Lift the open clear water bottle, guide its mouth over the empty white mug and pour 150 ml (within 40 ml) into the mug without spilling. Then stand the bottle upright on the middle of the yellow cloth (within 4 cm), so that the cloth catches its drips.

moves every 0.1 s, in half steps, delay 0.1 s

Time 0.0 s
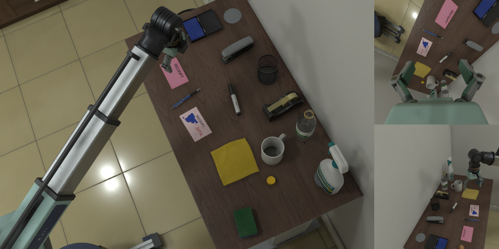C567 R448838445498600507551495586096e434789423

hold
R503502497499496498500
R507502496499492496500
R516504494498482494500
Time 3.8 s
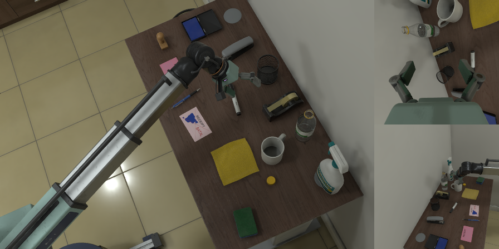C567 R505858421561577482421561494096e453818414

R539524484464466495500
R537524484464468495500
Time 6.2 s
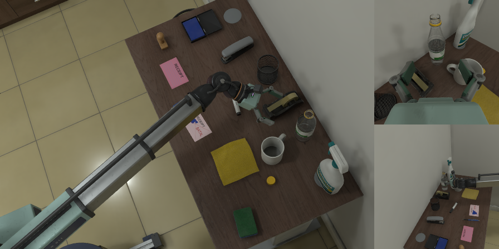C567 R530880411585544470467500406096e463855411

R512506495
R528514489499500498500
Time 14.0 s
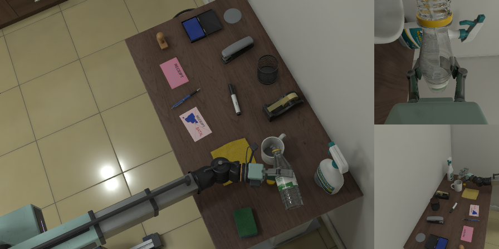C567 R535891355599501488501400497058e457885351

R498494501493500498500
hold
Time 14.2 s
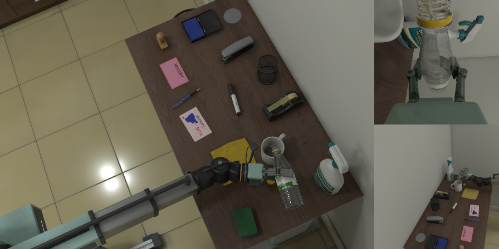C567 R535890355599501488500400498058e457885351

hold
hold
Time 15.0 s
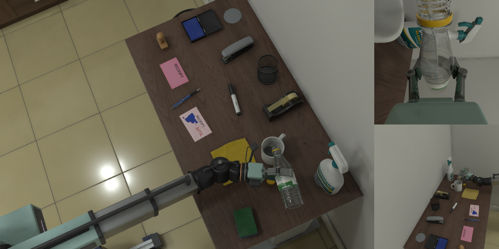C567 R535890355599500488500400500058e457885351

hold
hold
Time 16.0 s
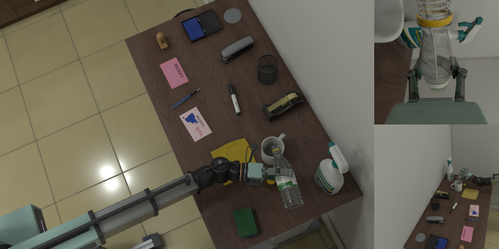C567 R535890355599500488500400500058e457885351

hold
hold
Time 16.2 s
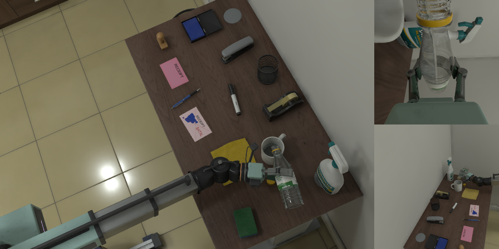C567 R535890355599500488500400500058e457885351

hold
hold
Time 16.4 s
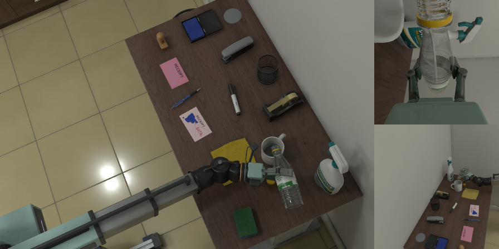C567 R535890355599500488500400500058e457885351

hold
hold
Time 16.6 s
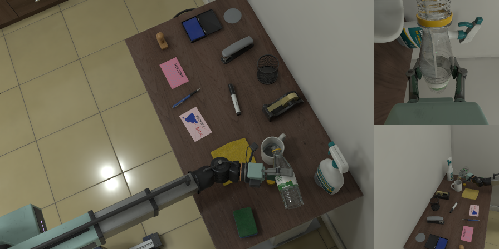C567 R535890355599500488500400500058e457885351

hold
hold
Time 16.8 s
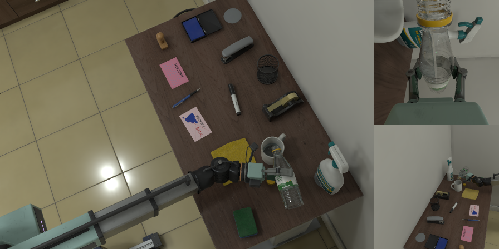C567 R535890355599500488500400500058e457885351

R499506498510500502500
R500514497521500506500
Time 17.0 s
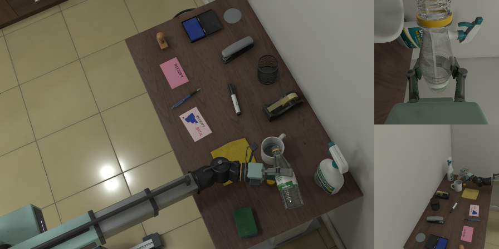C567 R535890355599500488500400500058e457885351

R499522498533500508500
R500524500540500510500
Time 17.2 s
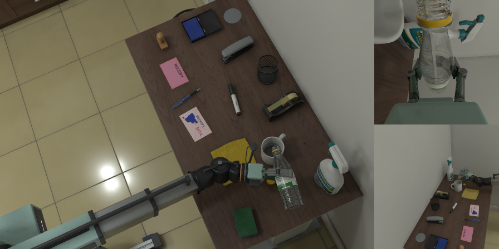C567 R535891355599502488501400494058e457885351

R500520503545502512500
R498512504546500510500
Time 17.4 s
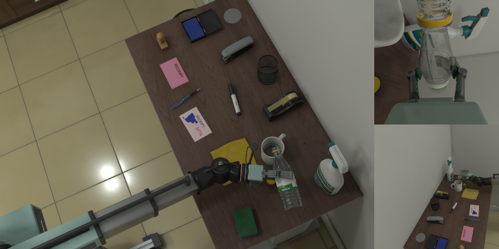C567 R535893355599506488504402483058e457885350

R498502504547500512500
R498494504546500510500
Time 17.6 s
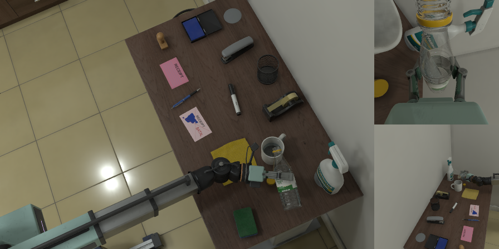C567 R535895355599510489507405470058e457884350

R497488503546500510500
R494484502546500510500
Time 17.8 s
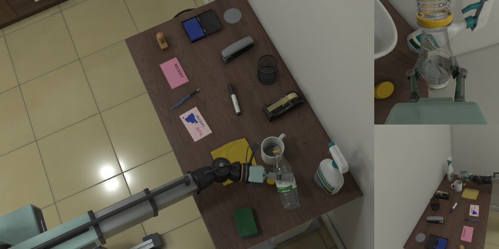C567 R535894355599515491510410458058e457882350

R485478505546500510500
R475470511547500512500
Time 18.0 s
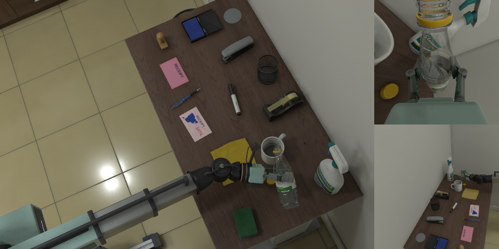C567 R535893356598518493512416447058e457879349

R462464520547500512500
R450460528547500512500
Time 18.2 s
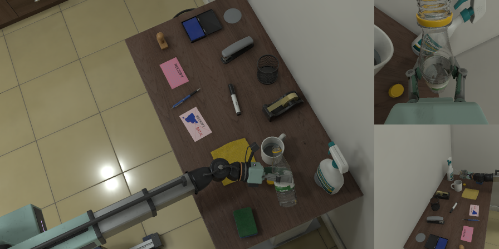C567 R533891356597522495514424437058e456876348

R440458531546502510500
R432458535546504510500
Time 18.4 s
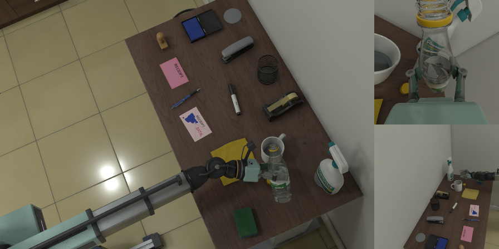C567 R529888359597526499517433427058e453871348

R427464537548506509500
R423466543548506509500
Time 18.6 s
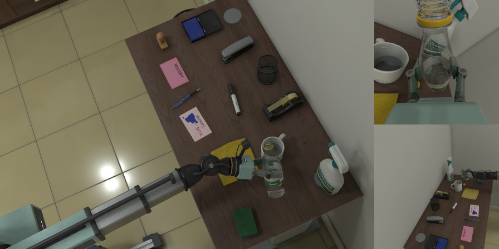C567 R524885361596528501517443419058e448867349

R422474544548506509500
R423480543548506509500
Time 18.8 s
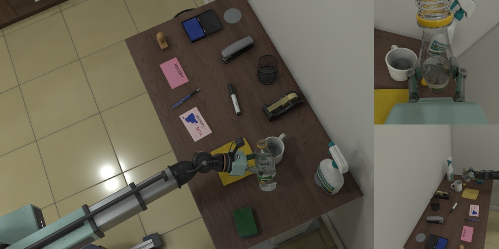C567 R518882364595530503517455412058e443864350

R425490542546506507500
R428500539546508507500
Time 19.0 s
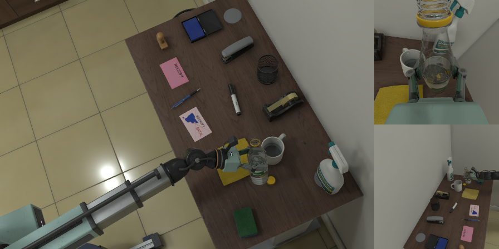C567 R512881368595532506517467407058e438861352

R428514542546508507500
R428528542543508507500
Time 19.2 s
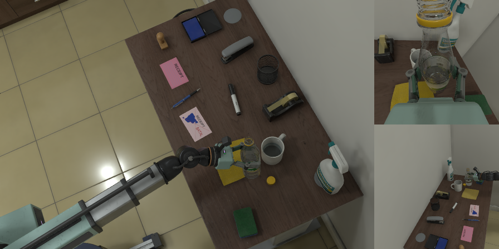C567 R506881371594533508515479403058e433860353

R436546537535506507500
R448558529524504503500
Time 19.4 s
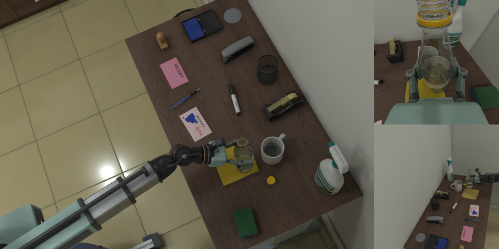C567 R500883374594534510513491401058e428861354

R466558519
R478552511
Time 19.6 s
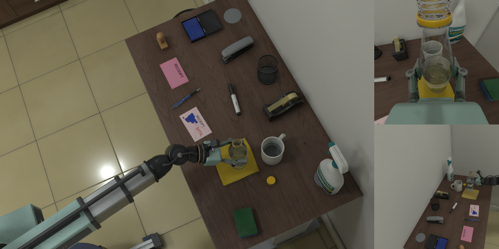C567 R497888376593534511512498401058e424864356

R488540505
R494532502
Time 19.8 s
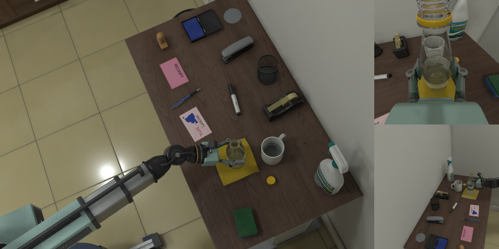C567 R495892377593534511512499401058e422868356

R498518501501500502500
hold
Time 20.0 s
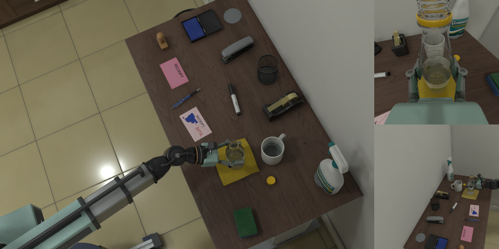C567 R495894378593534511512499401058e421871357

hold
hold
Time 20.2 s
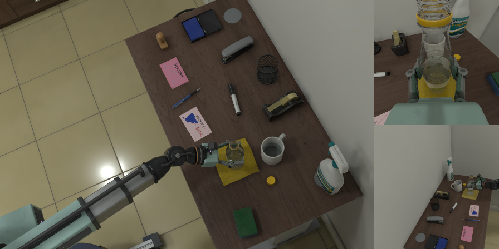C567 R495895378593534511512500401058e421872357

R500502500500500500538
hold
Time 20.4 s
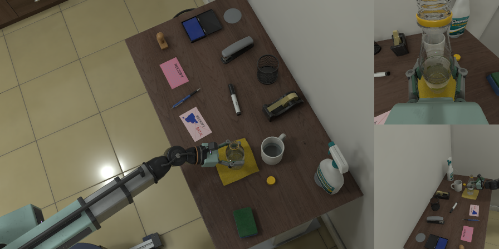C567 R495895378593534511512500401058e422872357

hold
hold
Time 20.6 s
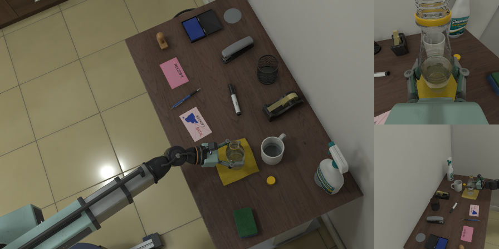C567 R495895378593534511512500401071e421872357

hold
hold
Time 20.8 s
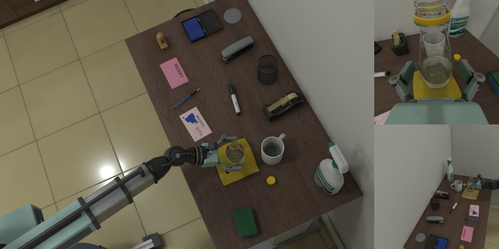C567 R495895378593534511512500401096e421872357

R492500499
R479498497
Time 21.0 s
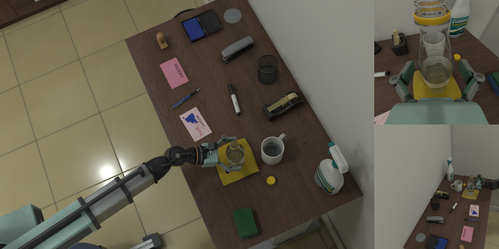C567 R495895378593534511512500401096e421872357

R458496494
R435492493
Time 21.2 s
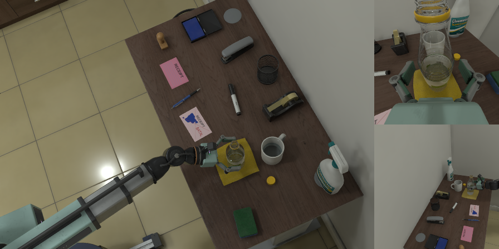C567 R493895378593534511512500401096e421872357

R414484490500500503500
R396474487500500506500
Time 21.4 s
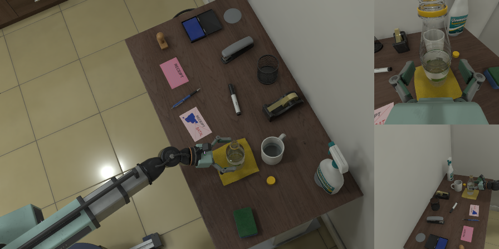C567 R488894377593534511512500401096e417871356

R396464484499502514500
R407460488498502525500
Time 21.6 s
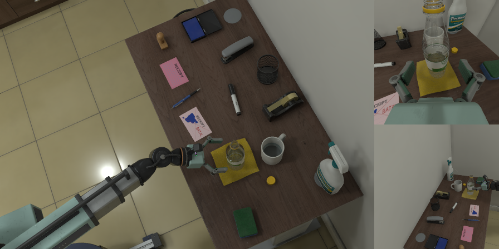C567 R480892376593535511512500401096e410869354

R426458491496500535500
R441460493494500542500
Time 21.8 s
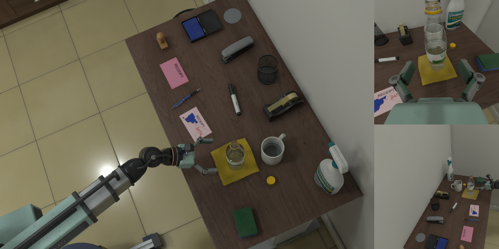C567 R473889375590541510511500401096e403865353

R452456497494498542500
R456452498496498541500
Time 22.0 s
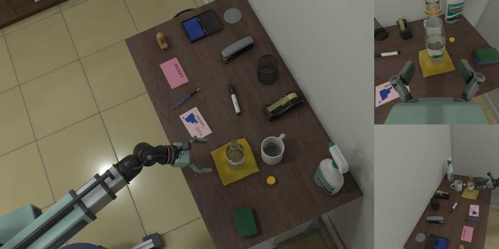C567 R468886374585551509511500401096e401857352

R465450499496498532500
R470450499497500524500
